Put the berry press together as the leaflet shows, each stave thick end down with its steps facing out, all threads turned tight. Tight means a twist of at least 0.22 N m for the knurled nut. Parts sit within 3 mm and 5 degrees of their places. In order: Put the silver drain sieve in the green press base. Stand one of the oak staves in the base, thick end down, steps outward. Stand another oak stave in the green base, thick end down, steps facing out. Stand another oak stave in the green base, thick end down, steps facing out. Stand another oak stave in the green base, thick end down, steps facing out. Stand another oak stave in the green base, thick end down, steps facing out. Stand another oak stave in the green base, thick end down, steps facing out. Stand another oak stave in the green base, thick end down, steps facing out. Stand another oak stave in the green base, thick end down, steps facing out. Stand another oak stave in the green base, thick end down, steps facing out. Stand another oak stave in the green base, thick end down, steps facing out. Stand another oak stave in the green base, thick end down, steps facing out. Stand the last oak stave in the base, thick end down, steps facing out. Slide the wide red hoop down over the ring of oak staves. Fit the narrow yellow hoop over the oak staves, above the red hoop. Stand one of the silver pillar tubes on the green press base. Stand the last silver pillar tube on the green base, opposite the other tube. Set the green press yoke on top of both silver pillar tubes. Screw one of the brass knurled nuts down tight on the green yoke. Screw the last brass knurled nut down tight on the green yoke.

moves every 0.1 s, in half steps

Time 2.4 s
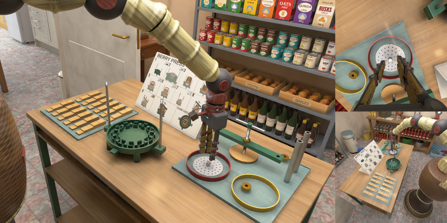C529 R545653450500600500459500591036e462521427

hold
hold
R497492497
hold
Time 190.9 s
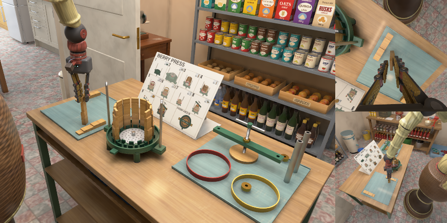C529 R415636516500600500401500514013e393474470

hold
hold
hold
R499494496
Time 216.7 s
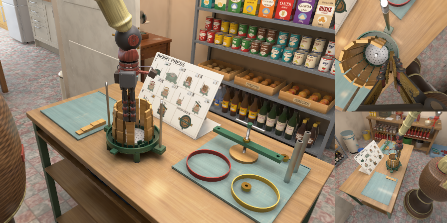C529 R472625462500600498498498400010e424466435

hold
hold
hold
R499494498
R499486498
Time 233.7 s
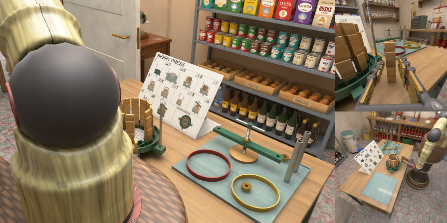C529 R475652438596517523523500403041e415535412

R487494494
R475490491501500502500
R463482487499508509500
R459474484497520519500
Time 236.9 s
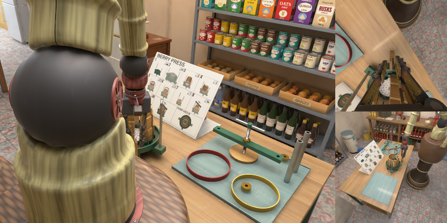C529 R480638440500600500403500476024e478470402

hold
hold
R501498497
hold
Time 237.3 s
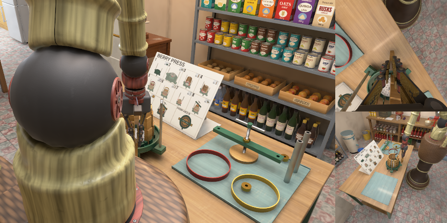C529 R480638440500600500403500476007e478470402

hold
hold
hold
R501494497
R501484497500498500500
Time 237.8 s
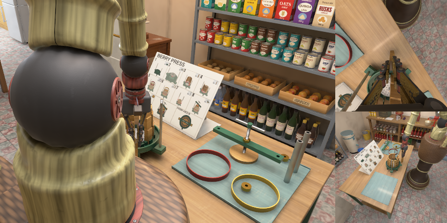C529 R480638440500600500403500476007e478470402

R500468500500490500500
R504450505500464500500
R507436512502434499500
R510436520503412501500
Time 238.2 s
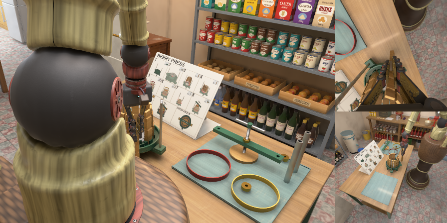C529 R481628441500600501413500450007e478463397

R511442528501398502500
R511450534501392502500
R511454539501392502500
R507462545501394502500
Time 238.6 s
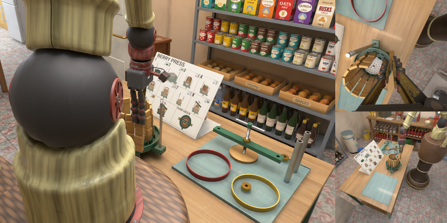C529 R483617449497600500475500403007e480459393

R504474548501398502500
R504490548501410502500
R503506542501428502500
R501516523502456499500
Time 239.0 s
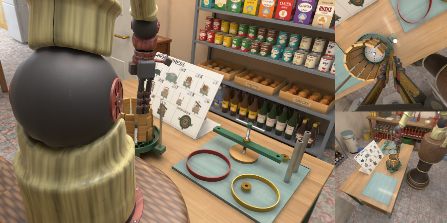C529 R484616460496600497541499409007e480462398

R501516508502482499500
R499510498
R500504496
hold
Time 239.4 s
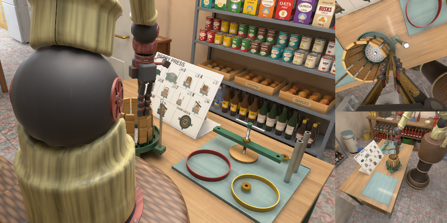C529 R484619461497600498548499412007e480464400

hold
hold
R498498501
R495498504
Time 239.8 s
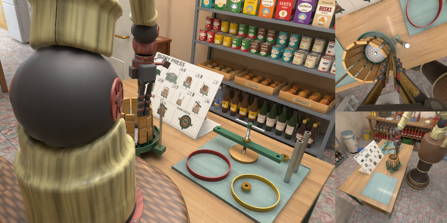C529 R483619462497600497548499412007e480465400

R494498507
R494498507
R494498507
R495500504
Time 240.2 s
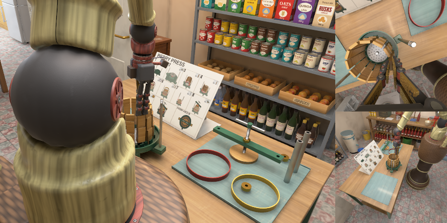C529 R482620464497600497548499412007e479466402

R498502501
R501504497
R500504496
R500504496
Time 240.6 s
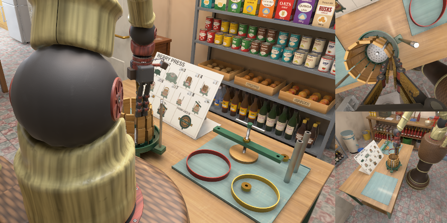C529 R482621464497600498548499412007e479467402

R500502496
R501502497
R501504497
R501496497
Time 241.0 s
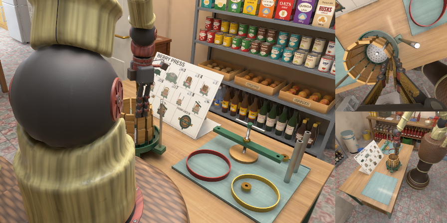C529 R482622464496600497548499412007e479468403

R499496496
hold
hold
hold
hold
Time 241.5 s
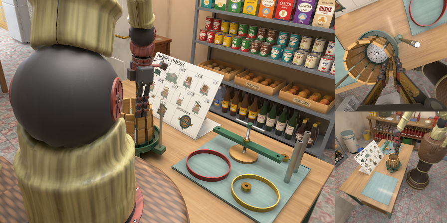C529 R481622464497600498548499412007e479467403

R504496499
R506496500
R506496500
hold
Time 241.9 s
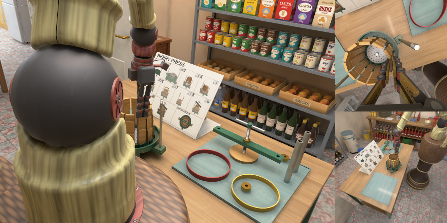C529 R482622465496600497548499412007e480468403

R501502497
R499506498
hold
hold
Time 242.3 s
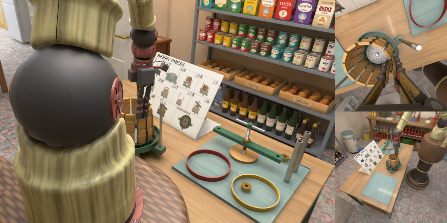C529 R482623465496600497548499412007e480468404

R500496496502500499500
hold
hold
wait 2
R499498498
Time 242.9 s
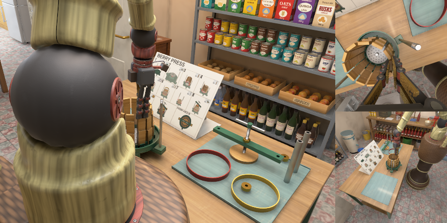C529 R482623464497600498548500412007e480468403

R499502496501500497500
R498504494503500497500
R495506493503500497500
R495504493503500497500
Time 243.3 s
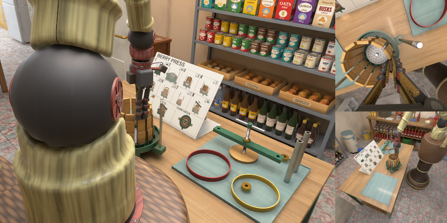C529 R481625464498600499548500412007e479469404

R498502494501500497512
hold
hold
hold
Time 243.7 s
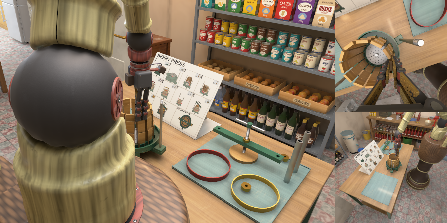C529 R481625464500600499548500412008e478469404

hold
hold
R499494496
R499482496
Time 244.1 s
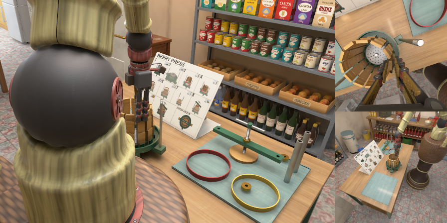C529 R481625464500600499548500412019e478469404

R501468497
R505454496
R512450491
R527460475
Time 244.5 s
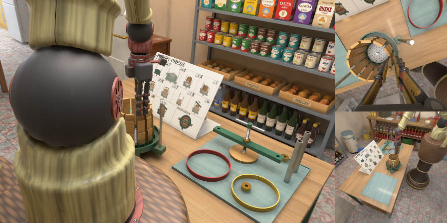C529 R482617463500600500548500412019e478463399

R547482456
R574508437
R591528421500504500500
R600542422500512500500
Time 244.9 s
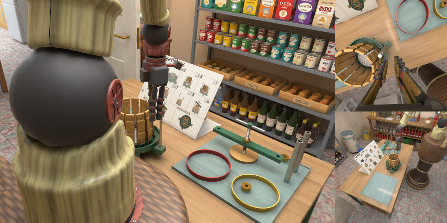C529 R497618451499600500547500412019e487460394

R603550429500522500500
R604558438499532498500
R605564444499536498500
R606570452499538498500
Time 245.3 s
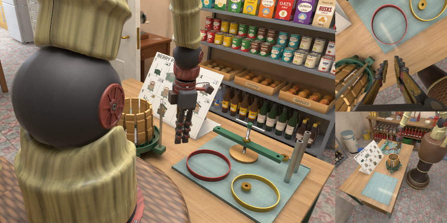C529 R520631437498600500527500404019e503467394

R606572458500538496500
R599572468500534496500
R587568475501528497500
R562552482499518498500
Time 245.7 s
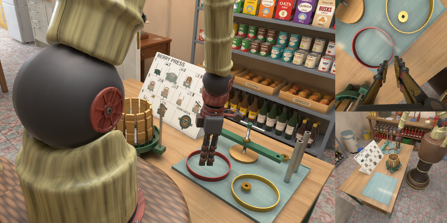C529 R541647430498600500502500400019e520480396

R537532490499508496500
R516512496500504496500
hold
hold
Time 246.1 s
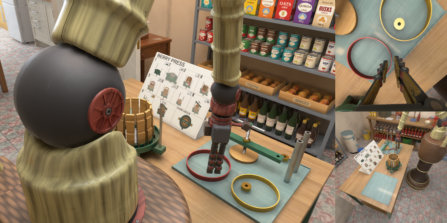C529 R546652429500600500498500400019e523484396

R500498500
R502502499
R501512497
R498526494
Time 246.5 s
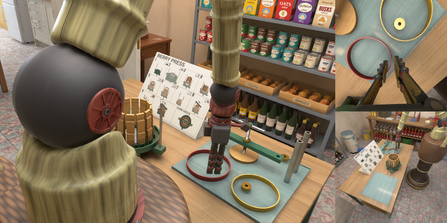C529 R546653429500600500498500400019e524486397

R496538495
R496544495
R498536494
R499520498502500499481
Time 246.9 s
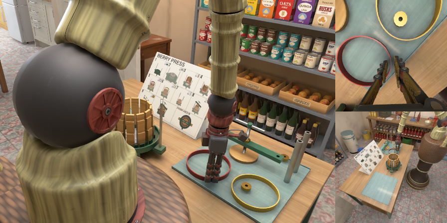C529 R545662429500600499498499400019e526493400

R501506497
hold
hold
hold
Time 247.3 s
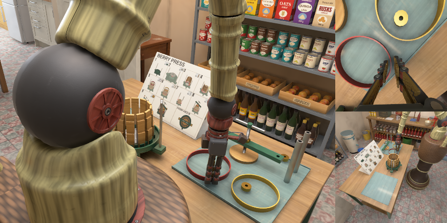C529 R545664429500600500498500400015e526494400

hold
hold
hold
hold
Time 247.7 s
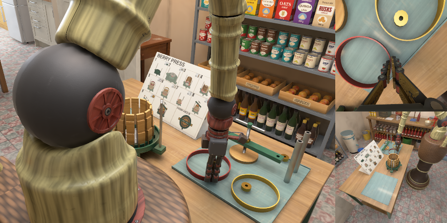C529 R545664429500600500497500400003e526494400

hold
R499496498
R499488498
R499478498
R499468498
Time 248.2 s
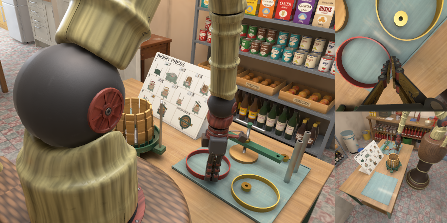C529 R545662429500600500498500400002e525493400

R499460498
R498454505
R495450515
R483438539
